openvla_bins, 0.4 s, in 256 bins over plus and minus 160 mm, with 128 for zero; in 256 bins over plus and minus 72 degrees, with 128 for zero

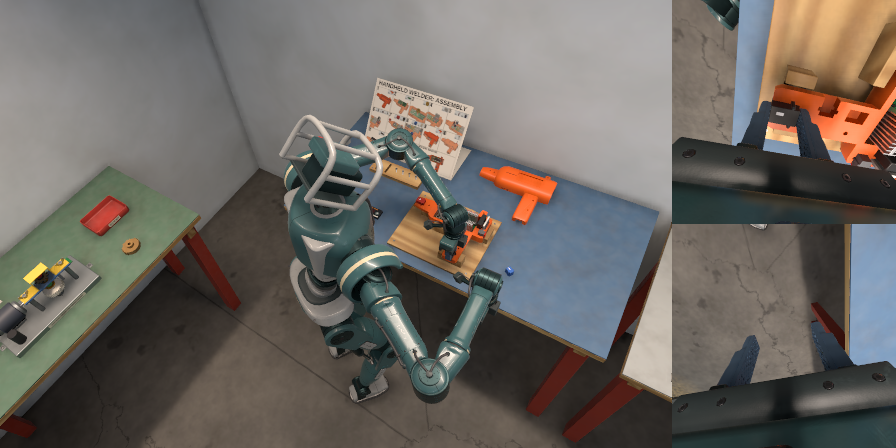R 418 272 1382, 12 59 80, 55 -71 44, 64. L 396 98 1620, 13 59 80, 55 -71 44, 32. Base. Camera 1471, -12 -59 -80

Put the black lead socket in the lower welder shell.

143 116 144 131 141 145 111 127 125 124 128 128 128 109 128 128 128
